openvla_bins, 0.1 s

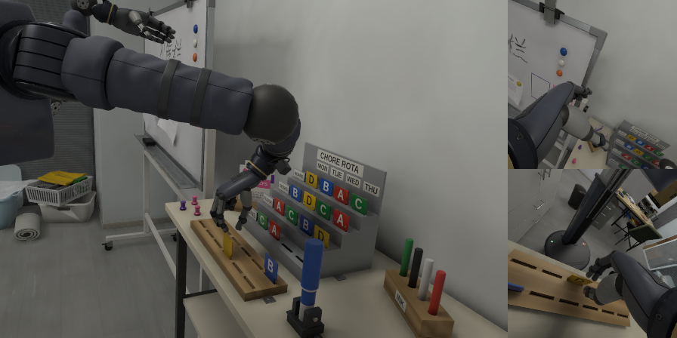R -53 136 930, -7 96 26, -96 0 -26, 18, tips 15 31 124, 23 63 125, 6 63 125, -10 40 66, -21 39 60. L -280 -404 1158, 80 60 -11, -39 36 -85, 96, tips 15 12 123, 21 -106 124, 4 -106 125, -13 -107 122, -28 -104 102. Base. Camera 468, 7 -96 -26

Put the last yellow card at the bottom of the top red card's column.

126 135 127 129 119 126 46 128 128 128 128 128 128 128 128 128 128 128 128 128 128 128 128 128 128 128 128 128 255 128 128 128 128 128 128 128 128 128 128 128 128 128 128 128 128 128 128
